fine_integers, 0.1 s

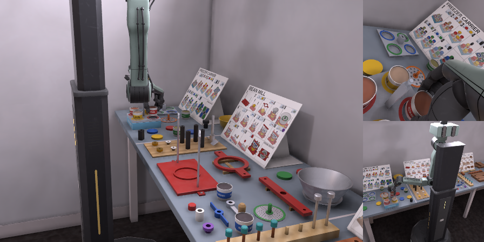R 254 439 103, 0 0 -100, 89 45 0, 44, tips 19 22 149, 31 85 150, 8 85 150, -13 52 67. Base. Camera -229 -1366 600, 33 90 -29, 94 -33 2
25406,43923,10303,16499,26727,12,4354,1948,2223,14852,3059,8502,14989,788,8472,14977,-1349,5212,6699,0,0,0

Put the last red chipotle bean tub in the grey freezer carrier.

25537,43932,9692,16505,26736,-125,2857,2018,3570,14654,2992,7896,14882,840,7840,14794,-1347,5217,6691,-1,-1,5
